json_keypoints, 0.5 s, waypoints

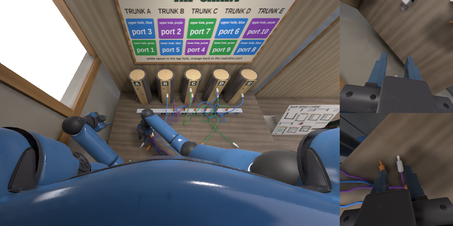R 308 190 944, -43 25 -87, 55 84 -3, 36. L 373 382 1119, 49 1 -87, -74 -53 -42, 36. Base. Head 0 62. Camera 95 0 1738, 47 0 -88, 0 -100 0
{"right": {"points": [358.8, 159.5, 1048.0, 292.3, 166.8, 944.6, 322.8, 213.2, 943.2]}, "left": {"points": [314.3, 380.5, 1224.3, 352.0, 366.8, 1107.7, 393.5, 396.5, 1131.2]}, "base": [0.0, 0.0, 0.000], "head": [0.000, 1.081]}

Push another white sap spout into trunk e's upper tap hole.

{"right": {"points": [347.2, 170.2, 972.9, 282.9, 178.7, 868.2, 312.5, 225.7, 868.6]}, "left": {"points": [314.2, 380.2, 1224.4, 351.9, 366.5, 1107.9, 393.4, 396.2, 1131.3]}}
